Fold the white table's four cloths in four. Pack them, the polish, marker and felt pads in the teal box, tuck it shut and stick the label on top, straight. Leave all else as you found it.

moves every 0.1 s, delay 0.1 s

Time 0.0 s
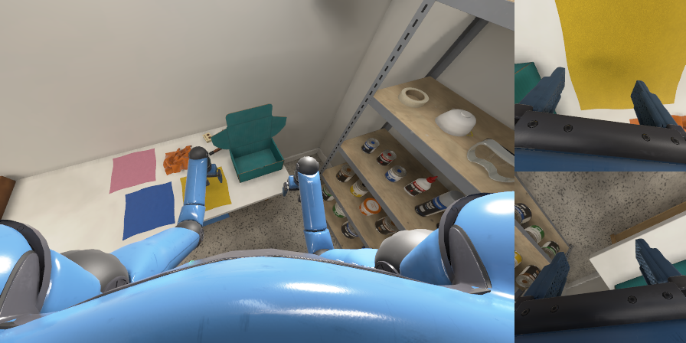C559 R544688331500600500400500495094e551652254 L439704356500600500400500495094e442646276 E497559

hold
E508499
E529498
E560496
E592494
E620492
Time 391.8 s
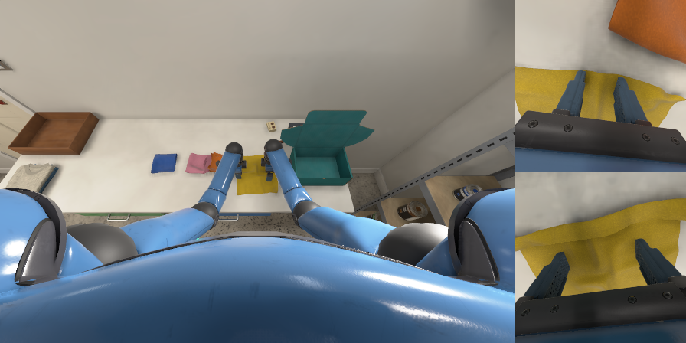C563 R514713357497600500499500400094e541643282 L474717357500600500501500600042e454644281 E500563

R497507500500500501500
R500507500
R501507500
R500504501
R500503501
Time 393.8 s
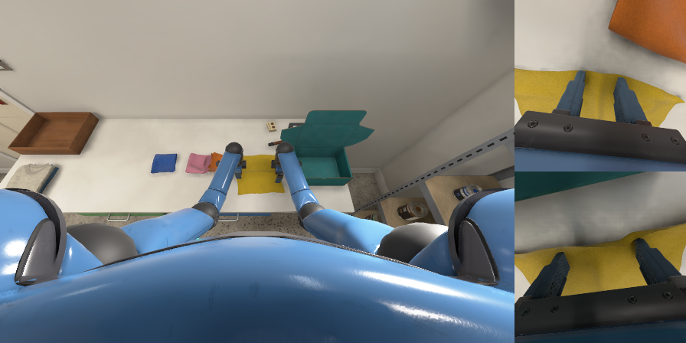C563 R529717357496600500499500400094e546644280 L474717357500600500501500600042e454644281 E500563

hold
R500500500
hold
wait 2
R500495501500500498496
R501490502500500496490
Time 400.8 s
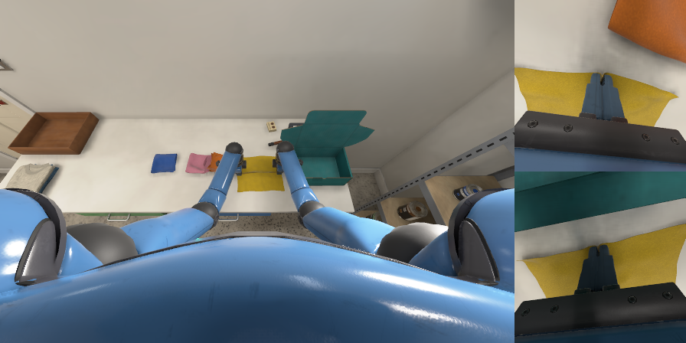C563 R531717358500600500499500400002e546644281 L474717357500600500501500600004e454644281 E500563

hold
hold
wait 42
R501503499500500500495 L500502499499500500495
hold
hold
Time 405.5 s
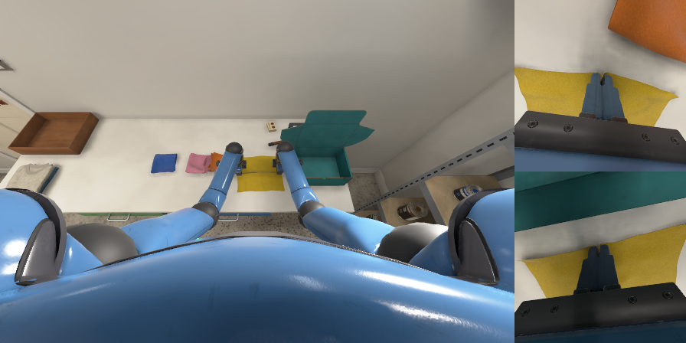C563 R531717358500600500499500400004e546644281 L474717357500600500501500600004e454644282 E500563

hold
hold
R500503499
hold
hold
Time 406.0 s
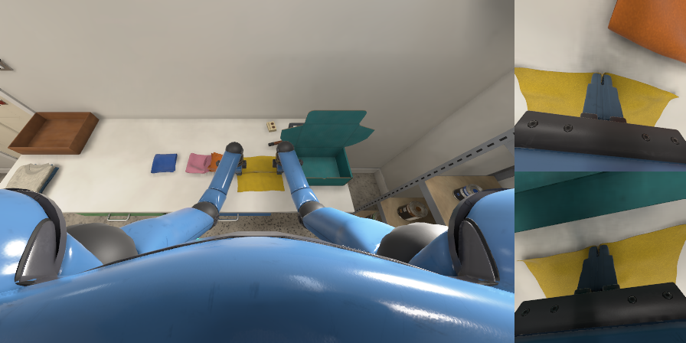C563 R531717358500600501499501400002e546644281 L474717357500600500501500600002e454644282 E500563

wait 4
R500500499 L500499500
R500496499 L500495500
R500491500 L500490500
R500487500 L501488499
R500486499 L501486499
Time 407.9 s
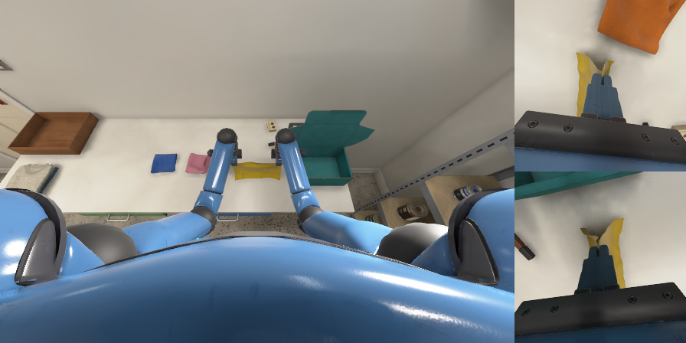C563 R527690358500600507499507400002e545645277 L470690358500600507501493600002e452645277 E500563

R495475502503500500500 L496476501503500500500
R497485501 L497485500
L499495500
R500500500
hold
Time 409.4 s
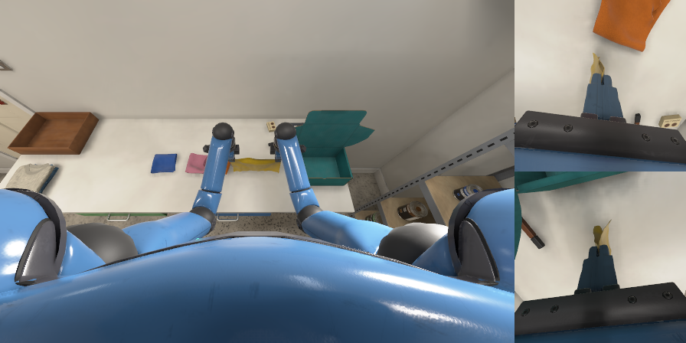C563 R525682358500599510499510401002e544645278 L469682358500599510501490599002e452645277 E500563

hold
R500504499 L500504499
R500509498499500500500 L500509498499500500500
R500511497 L500511497
R500510496499500500500 L500511496499500500500
R500511495 L500511494498500500500
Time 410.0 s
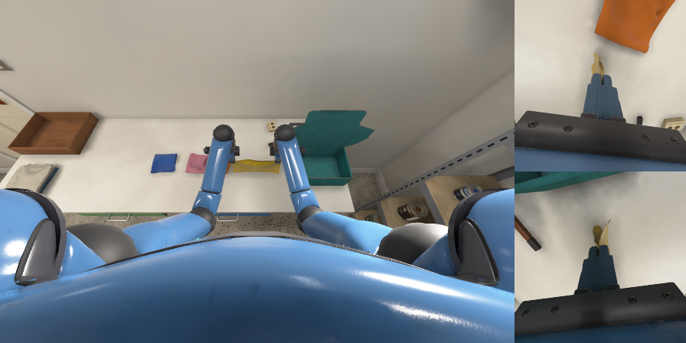C563 R525685357500600509499509400002e545645277 L469685358500600509501491600002e452646277 E500563

R500512494499500500500 L500511493
R500513492502500500500 L500512492502500500500
R500513490505500500500 L500513490505500500500
R500513486507500500500 L500513487507500500500
R500513482507500500500 L500514483508500500500
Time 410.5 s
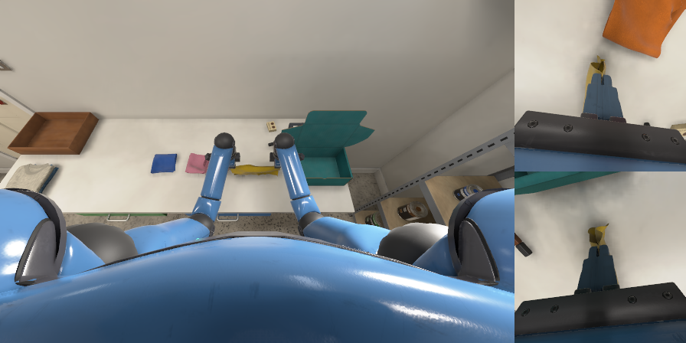C563 R525692353500599511499511401002e546647271 L469692354500599511501489599002e451648270 E500563

R500514480507500500500 L500514480507500500500
R500515479507500500500 L500514479507500500500
R500515479507500501500 L500515479507500500500
R500515479507500501500 L500516479507500500500
R500516479507500500500 L500516480507500500500
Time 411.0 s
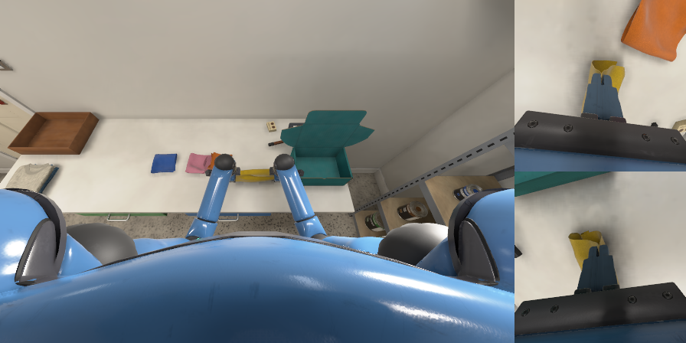C563 R525701342500597526499526403002e551651249 L469701342500597526501474597002e446651249 E500563

R500517479507500500500 L500516479507500500500
R500517479507500500500 L500517479507500500500
R500516479507500500500 L500517479507500500500
R500514480507500500500 L500514480507500500500
R500511482506500500500 L500511481506500500500
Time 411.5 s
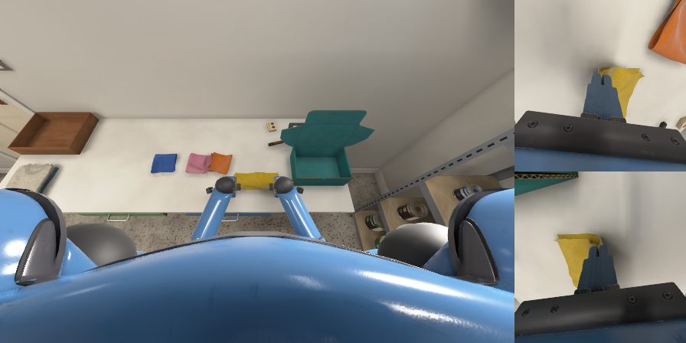C563 R525710332500593537499537407002e556651236 L469709332500593537501463593002e441650235 E500563

R500508483504500500500 L500508483505500499500
R500506484503500500500 L500506484
R500505485503500500500 L500504485502500500500
R500503487 L500503487502500500500
R500502489502500500500 L500502488502500500500
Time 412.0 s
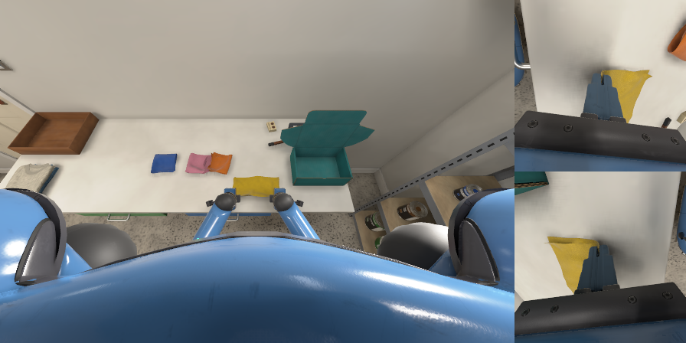C563 R525714322501590545499545411002e563649227 L469714322501590544500456590002e435648225 E500563

R500501489502500500500 L500501490502500500500
R500500494 L500500494
hold
hold
hold
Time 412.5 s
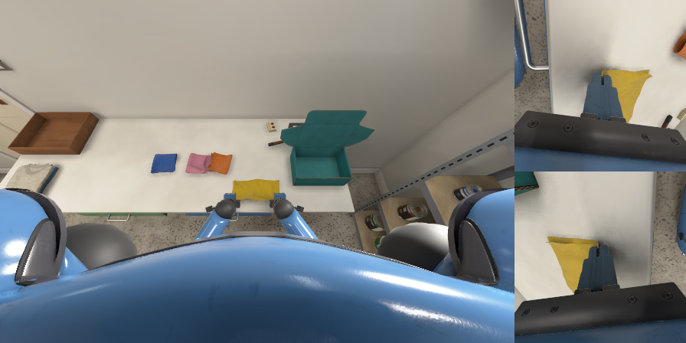C563 R525715318500588547499547412002e566648224 L468714318501588547500453588002e432647222 E500563

hold
hold
R500500499500500500510 L500500500501500500510
R500500499500500500509 L500500500501500500509
hold
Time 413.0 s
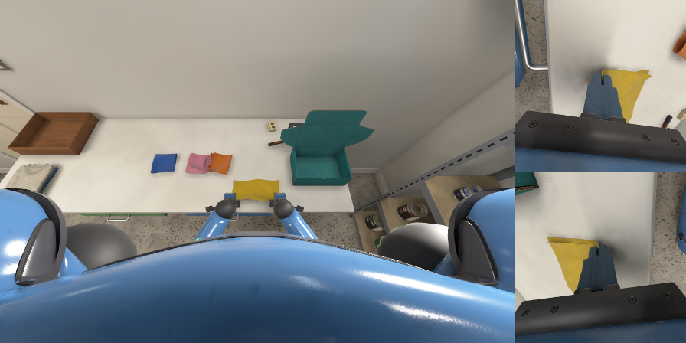C563 R525715318500588547499547412002e566648224 L468714318501588547500453588002e432647221 E500563

R500499500 L500499500
hold
hold
R500500500501500500511 L500500499500500500511
R500499500 L500499499
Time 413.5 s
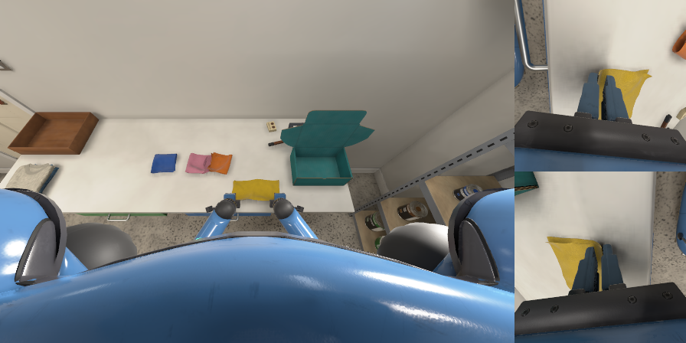C563 R525714318500588547499547412011e566648224 L468714318501588547500453588011e432647221 E500563

R500498499499500500512 L500498499499500500512
R500497497497500500500 L500497498497500500500
R500496495495500500500 L500496496495500500506
R500495493494500500500 L500495493494500500500
R500494491494500500503 L500494490494500500500
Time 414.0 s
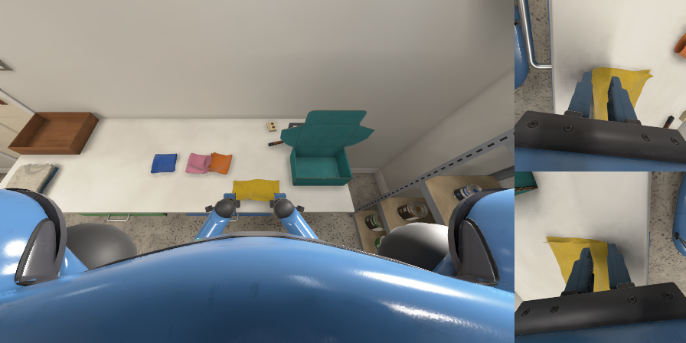C563 R525713317500590543499543410023e566648224 L468713317501590543501457590025e432647221 E500563

R500493489494500500500 L500493488494500500500
R500493488494500500500 L500493488494500500500
R500495492 L500496493
hold
L500500500
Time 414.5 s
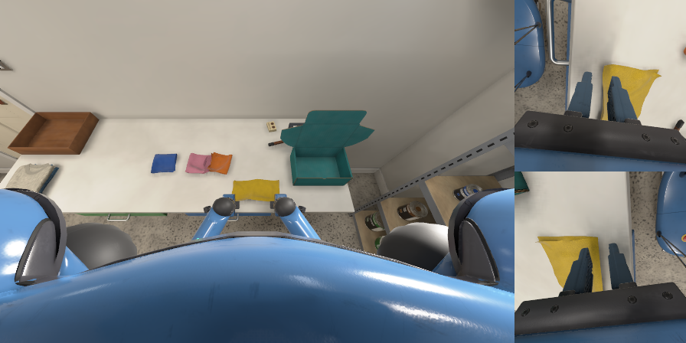C563 R525710311500594534499534406026e566647223 L468710312500594534501466594025e432647221 E500563

hold
R500498501499500500503 L500498500499500500503
R504488500498503501500 L501489499497497499500
R508477500497506502504 L502479500495494498505
R510473500496507502500 L503477500494493498500
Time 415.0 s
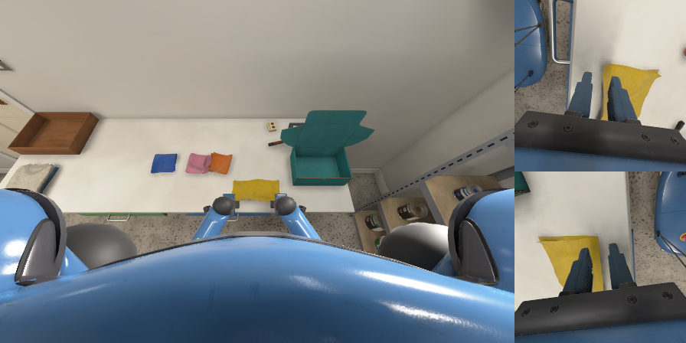C563 R526708311500594533497533406026e566647223 L469708312500595532499468595025e432647221 E500563

R511474501495507502506 L504479500494493499507
R512477501495507502500 L505483501494493498500
R513480501496508502506 L506489502494492498500
R515484502498510503500 L507493503496489498500
R516486503500511503500 L509497503497487498500
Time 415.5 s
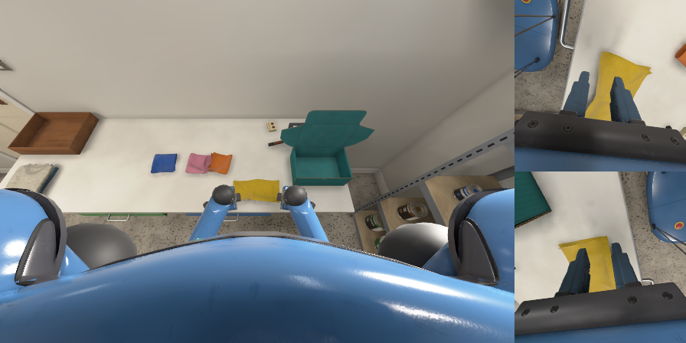C563 R532694312500597525482525405033e561648223 L471698312500598522484479596032e436649228 E500563

R519487504502512503500 L511499504498486498500
R521488505502512504503 L513498506498486498503
R523489505502512504500 L514498506498486497500
R525489505502513503500 L516499508498486497504
R525490506502513503500 L517500508498486498500
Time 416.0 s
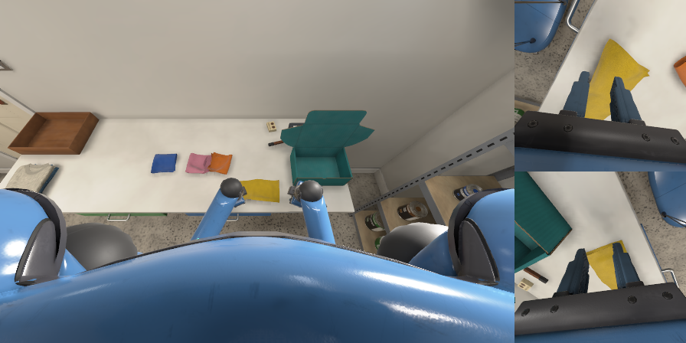C563 R543687314499596528460525412036e557648221 L477697315499598517458484590032e439650236 E500563

R525491507502512503500 L519499509499486498506
R526491507502512503500 L520499509498486498500
R526491506502512504503 L520499509498485497500
R525492507502513504500 L520499508498485497500
R523493507502513503504 L520499508498486498500
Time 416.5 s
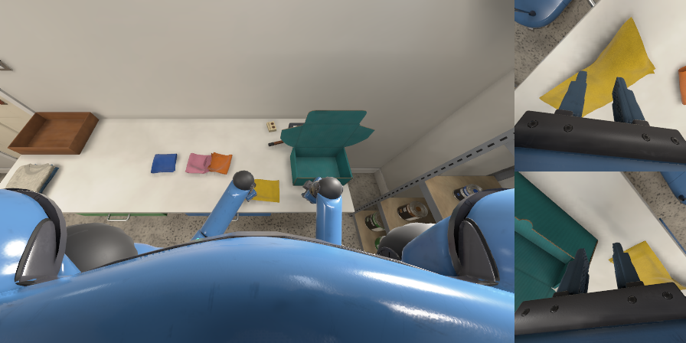C563 R557682317499595532438524425036e550648222 L488696319499599514435489575038e444651246 E500563

R521493506501512503500 L521499508498486498500
R520493506501512504505 L520500508499486498503
R518493506502512504500 L520501507499487498500
R516494505502511504500 L520502507498487499500
R515494505501510504500 L520504506498487500500
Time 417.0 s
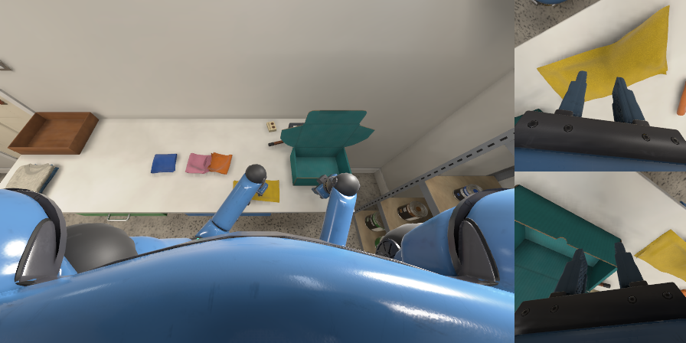C563 R569678320500594535421521443041e547649228 L499697323499599510417494555038e451651255 E500563

R515494506501510504500 L520506506498487500500
R515495506501510504500 L521508506498487500500
R514495506502511504503 L522509506498487499500
R513495506502511504500 L522511506498487499500
R513495505501510504500 L522512506498487500500
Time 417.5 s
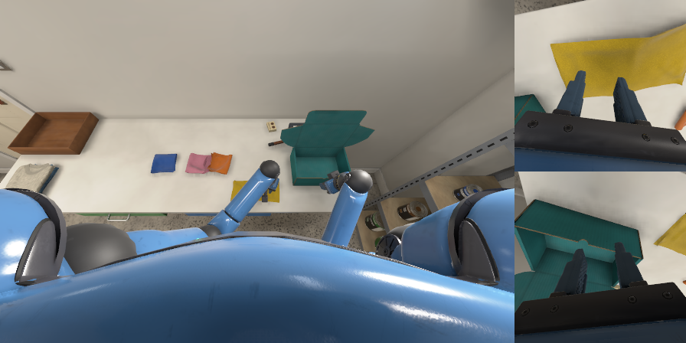C563 R577675324499593537409515460041e547650233 L511700327497600506405496532041e460648263 E500563

R512495505501510504500 L523513506498487500500
R511496505501510504500 L524514506498487500500
R511496506502511504500 L524515506499487500500
R510497506502510503500 L523514505499488499500
R505498503501506502500 L514508503499493499500
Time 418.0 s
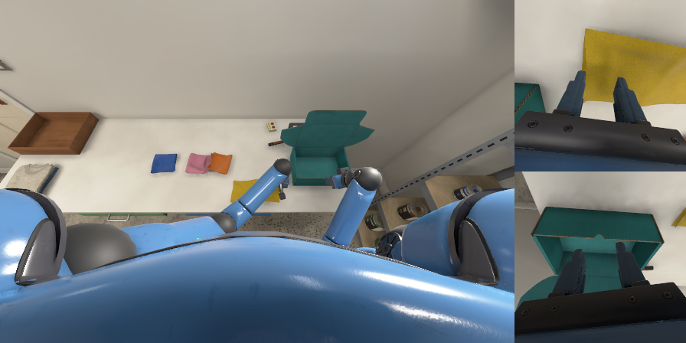C563 R584673327500592540402509480044e549651238 L524708330496600501400496507041e470644272 E500563

R501499500
hold
hold
L500500500500500500500
hold
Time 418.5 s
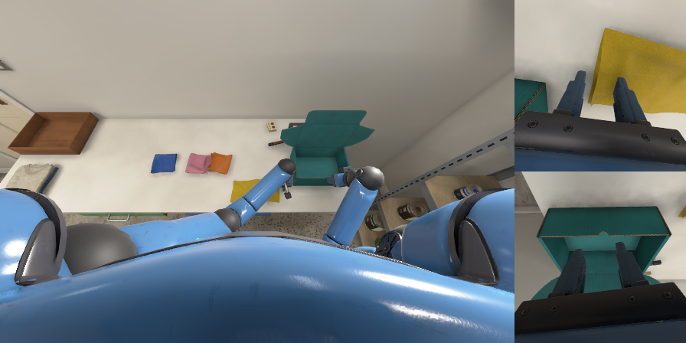C563 R585673327500591541401507485044e549651239 L527710331497600500400497501041e473642275 E500563

L500503499
L499508498
L498511497
L498510497
L498508498
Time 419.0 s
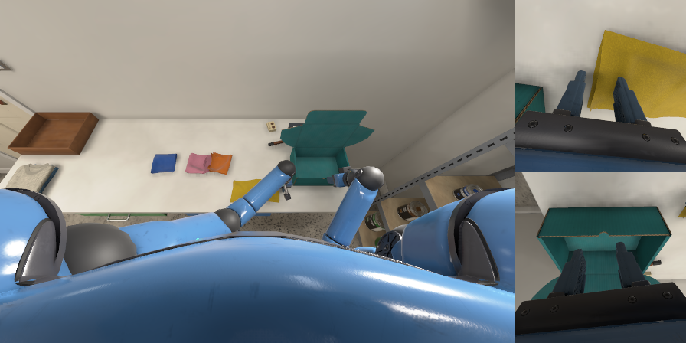C563 R585673327500591541401507485044e549651239 L527714330496600500400496501041e473642275 E500563

L499507499
L500506500
L501504500
L500502500
L500501500
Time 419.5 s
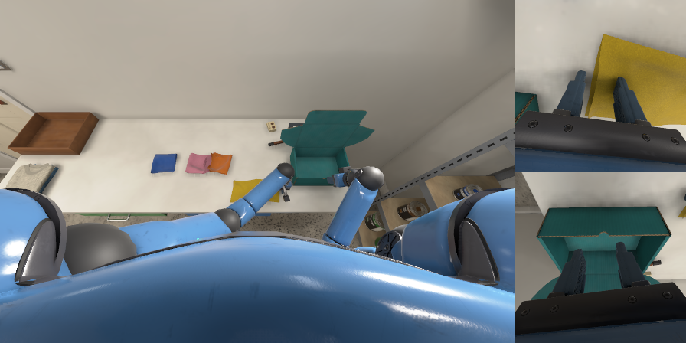C563 R585673327500591541401507485044e549651239 L527717330496600500400496501041e473642275 E500563

hold
hold
L499501500500500500497
L498501500500500500493
L497501500
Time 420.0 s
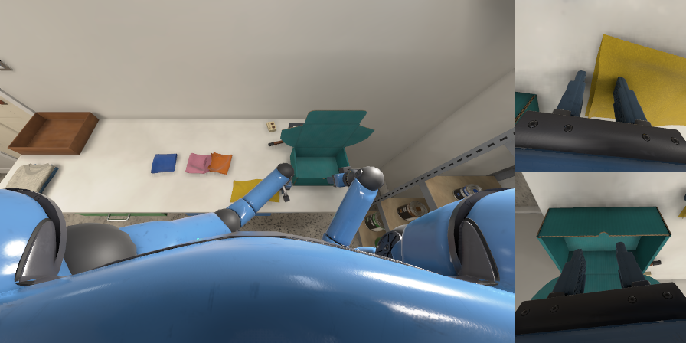C563 R585673327500591541401507485044e549651239 L526717330497600500400497501041e473642275 E500563

L496501500500500501489
L496501500
L497501500500500500496
L497501500
L497501500500500500496
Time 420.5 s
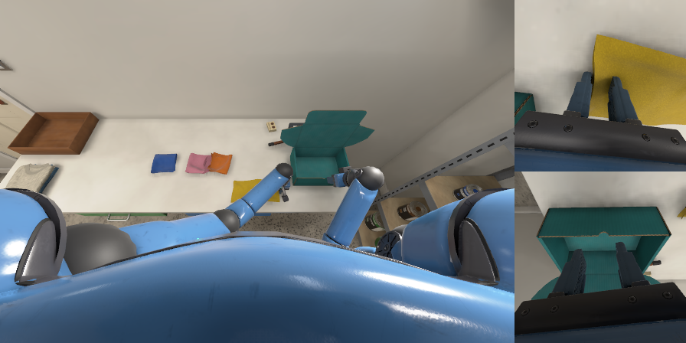C563 R585673327500591541401507485044e549651239 L525717330497600500400497501027e472642274 E500563

L497501499
L498501500500500500496
L497501500
L497501500500500500496
L497501500
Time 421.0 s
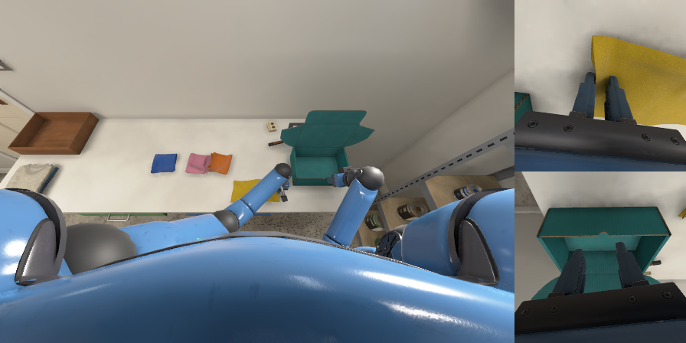C563 R585673327500591541401507485044e549651239 L524717330496600500400496501015e472643274 E500563

L498501500500500500497
L497501500
L497501500500500500497
L497501500
L497501500500500500497
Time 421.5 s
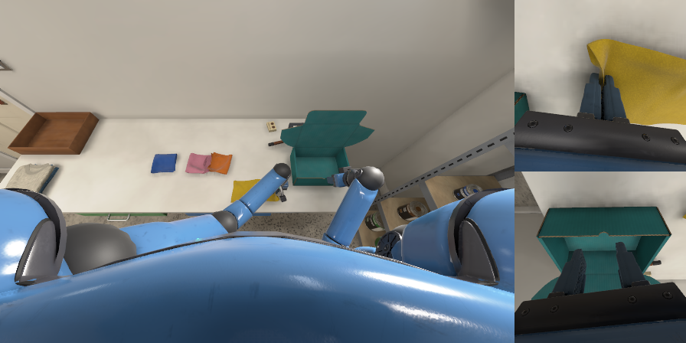C563 R585673327500591541401507485044e549651239 L523717330496600500400496501007e471643273 E500563

L497501500
L497502499
L497501499
L497501499
L498501500
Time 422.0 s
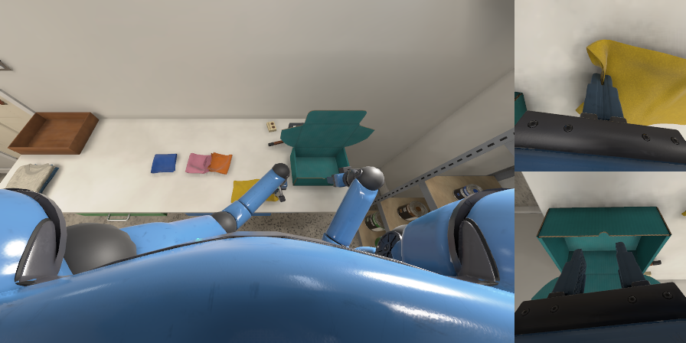C563 R585673327500591541401507485044e549651239 L522717330497600500400497501003e470644273 E500563

hold
hold
L499497500500500498500
L498493500500500497500
L497490500500500496500
L496489500500500496500
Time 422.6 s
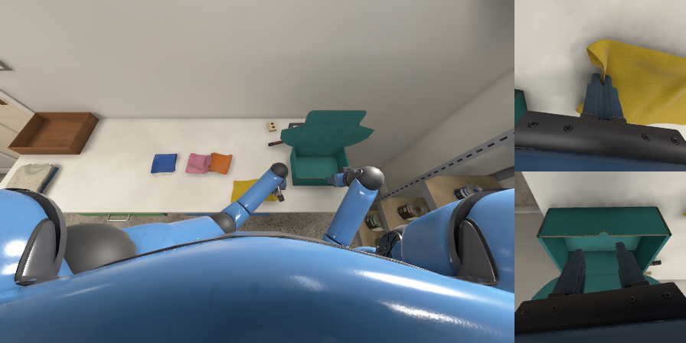C563 R585673327500591541401507485044e549651239 L521716330499600500400499501003e468644272 E500563

L495488500500500496500
L495488500500500496500
L494488500500500495500
L492486500500500493500
L489486499499500492500
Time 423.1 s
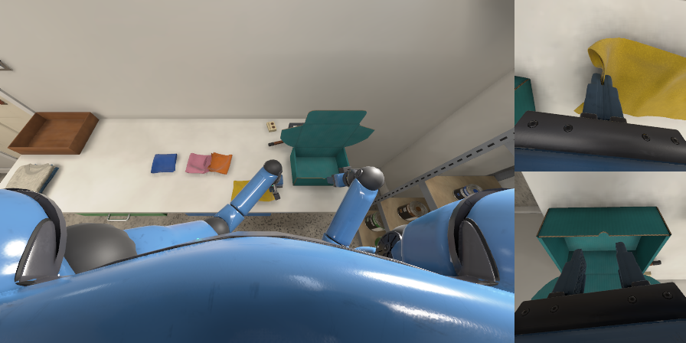C563 R585673327500591541401507485044e549651239 L518709330508600500400508501003e463647268 E500563

L487486500500500492500
L485487500500500492500
L484488500500500491500
L484489500500500491500
L483490500500500491500
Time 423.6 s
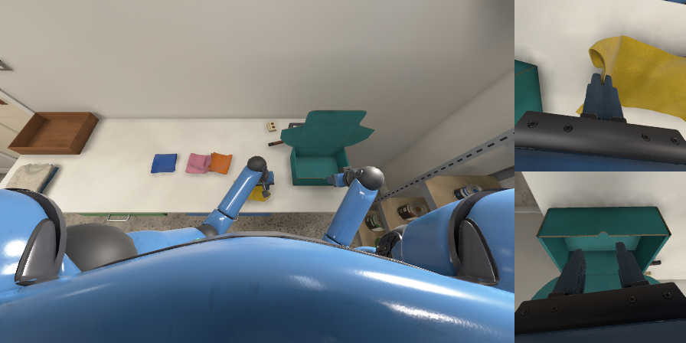C563 R585673327500591541401507485044e549651239 L511702330523597500403523501003e455649262 E500563

L482491500500500490500
L480492500500500490500
L480494500500500491500
L481496499500500491500
L482499500500500491500
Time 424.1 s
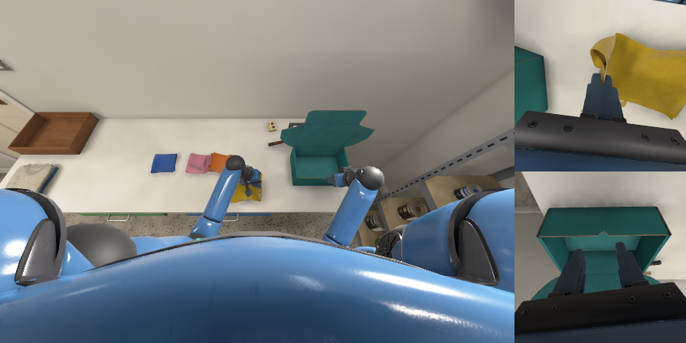C563 R585673327500591541401507485044e549651239 L501697330541591500409541501003e448651256 E500563

L482503500499500491500
L482506500500500492500
L483507500500500492500
L484508500500500492500
L484509500500500492500
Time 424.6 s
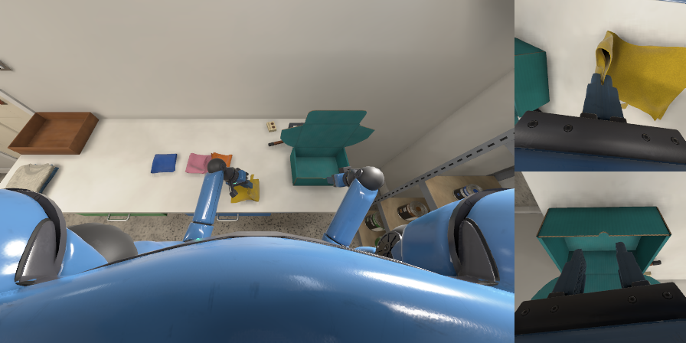C563 R585673327500591541401507485044e549651239 L491699330556583499417556501003e446651251 E500563

L485509500500500493500
L486509500500500495500
L486510500500500495500
L487511500500500495500
L487511500500500495500
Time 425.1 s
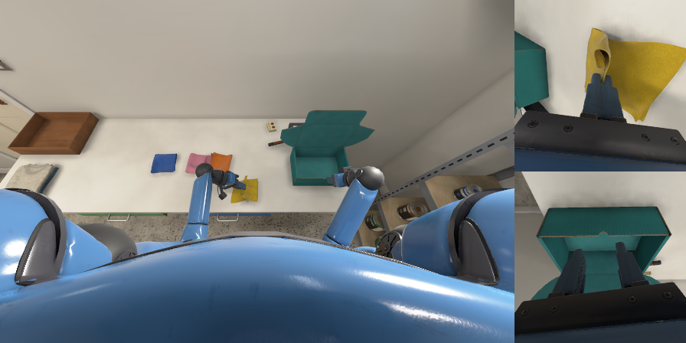C563 R585673327500591541401507485044e549651239 L482705330567574499426567501003e445651252 E500563

L489510500500500495500
L494506500
hold
hold
hold
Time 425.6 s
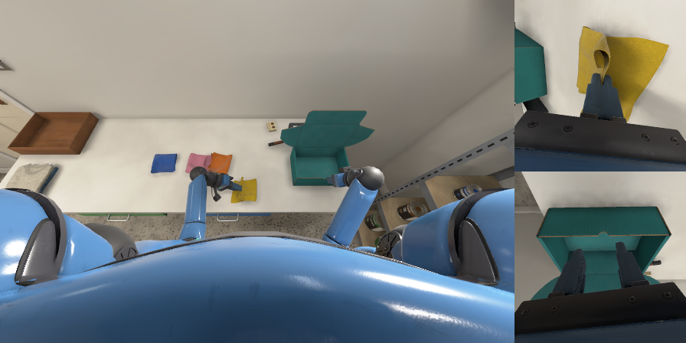C563 R585673327500591541401507485044e549651239 L478708330571571499429571501003e444651253 E500563

hold
hold
L497502499500500498500
L494505499500500497500
L493506500500499496500
L493506500500500496500
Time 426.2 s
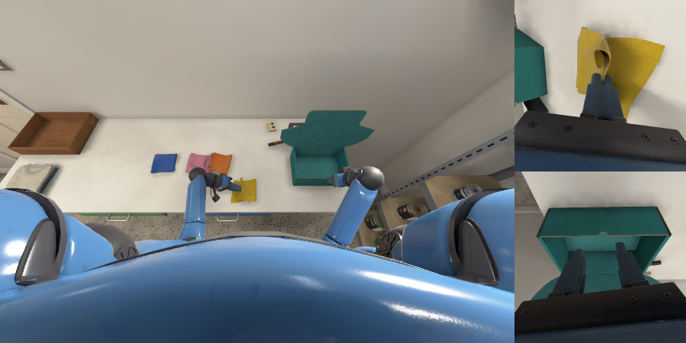C563 R585673327500591541401507485044e549651239 L477709330572569499431572501003e444651253 E500563

L493506500500500496500
L494505500500500497500
L497503500500500498500
hold
hold
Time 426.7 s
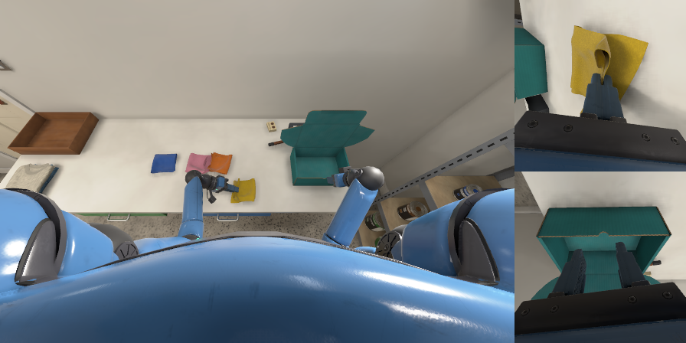C563 R585673327500591541401507485044e549651239 L474712330577564499436577501003e443651256 E500563

hold
L499500499500500502507
L498500500500500504517
L498500500500500505500
L498500500500500505513
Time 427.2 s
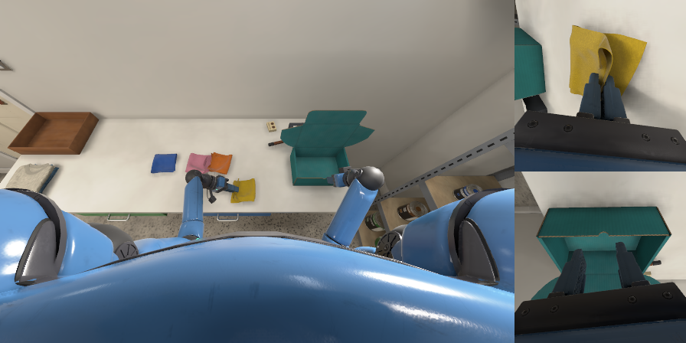C563 R585673327500591541401507485044e549651239 L473712330574567499433574501015e443651255 E500563

L496500500500500508500
L495500500500500511500
L493501500500500512500
L491501500500500512503
L490501499500500512500
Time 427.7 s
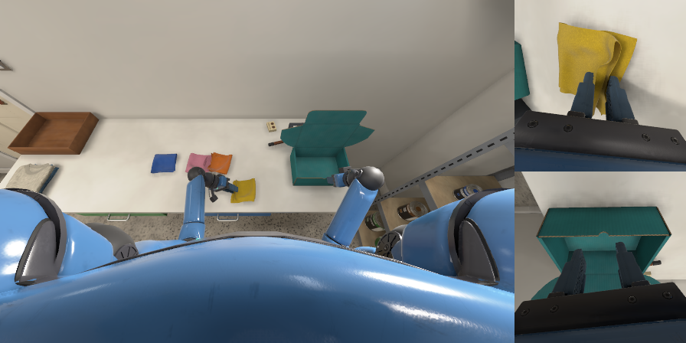C563 R585673327500591541401507485044e549651239 L470713330561579499421561501024e444651253 E500563

L490501499500500512500
L489501500500500511500
L488500500500500509500
L486500500500500509500
L486498501500500509506
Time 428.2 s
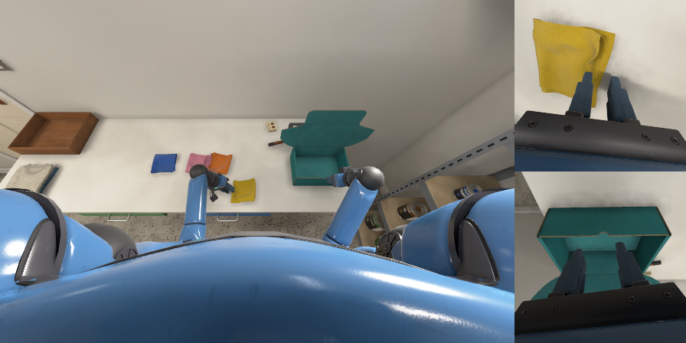C563 R585673327500591541401507485044e549651239 L464713330543590500410543501024e444651251 E500563

L486493501502499509500
L486486503504499509510
L487478503504499509500
L488473504504499509500
L493482503
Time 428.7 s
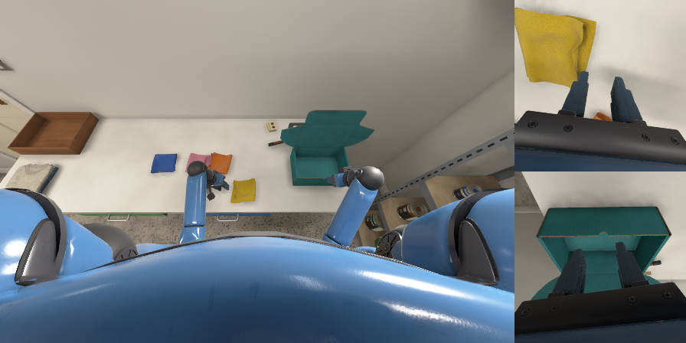C563 R585673327500591541401507485044e549651239 L456705332527596505404527501034e445651249 E500563

L498494501
hold
hold
R483501500498501500500
R466502500496502501500 L500500500
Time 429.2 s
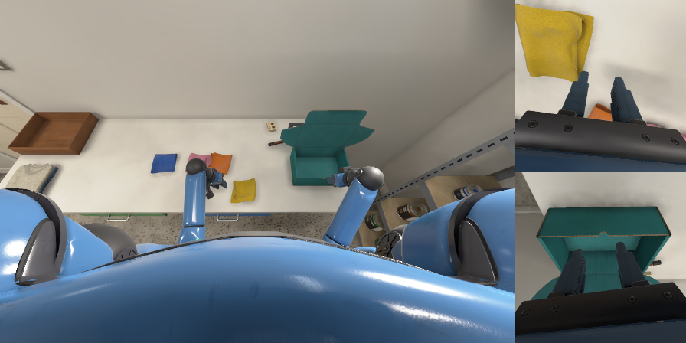C563 R584673327501591541401507486044e549651239 L455702332524597507403524501034e445651248 E500563

R459502499495502501500
R460503500495502501500
R461505501496503501500
R462506501496503501500
R462507500495502502500
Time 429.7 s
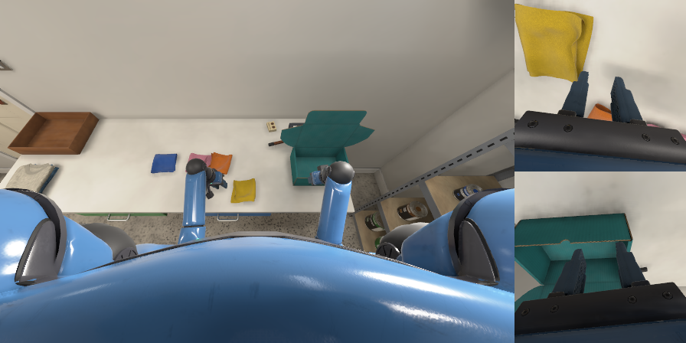C563 R562675328501595532401505490044e551651236 L455702332525597507403525501034e445651249 E500563

R462507500495502502500
R464507500496502501500
R464508501496502501500
R463509501495502502500
R463510502495502502500
